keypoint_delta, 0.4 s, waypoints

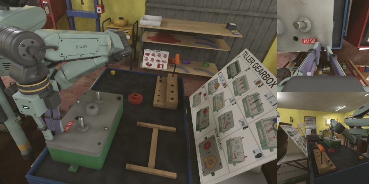R -226 375 319, 1 100 -1, -22 0 -98, 19. Base. Camera 480, 3 58 81, 100 -6 0

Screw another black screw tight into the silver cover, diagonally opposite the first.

R500500499465500491535500511 B500500500
